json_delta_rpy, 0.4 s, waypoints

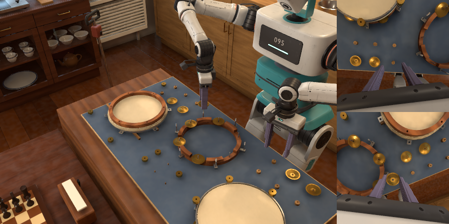R 395 -141 88, 0 -1 -100, -51 -86 1, 46. L 353 233 88, 0 -1 -100, 24 -97 1, 64. Base. Camera 1104 763 953, -40 -67 -62, -84 54 -5

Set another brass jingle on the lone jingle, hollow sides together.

{"right": {"position": {"x": -16.6, "y": 76.3, "z": -6.9}, "rotation": {"roll": 0.5, "pitch": -0.3, "yaw": -1.9}, "grip": 0.34}, "left": {"position": {"x": -6.3, "y": 78.4, "z": -18.0}, "rotation": {"roll": 0.6, "pitch": 0.1, "yaw": 12.4}}}
